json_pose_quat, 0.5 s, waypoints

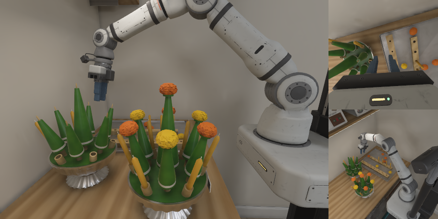R 723 -101 1025, 14 13 -98, -14 -98 -15, 30. Base. Camera 441 547 1156, 3 -96 -26, -100 -4 0
{"arm": {"position": [0.723, -0.101, 1.025], "rotation": [0.071, -0.993, 0.076, -0.064], "gripper": 0.030}, "base": [0.000, 0.000, 0.000]}

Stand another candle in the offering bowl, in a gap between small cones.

{"arm": {"position": [0.611, -0.242, 0.966], "rotation": [0.000, -0.995, 0.046, -0.087]}}
